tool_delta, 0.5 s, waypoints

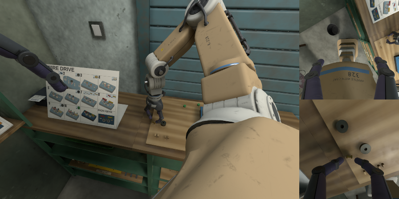R 22 498 427, 0 100 0, 77 0 -64, 27, tips 0 -22 146, 0 21 147. L -187 106 102, 0 100 0, 58 0 81, 126, tips 0 75 146, 0 -74 147. Base. Head -54 40. Camera 543, 0 65 76, 100 0 0

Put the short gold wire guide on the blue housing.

R500500519500500500490t500504500i500494500 L500500500 B500500500 E500500
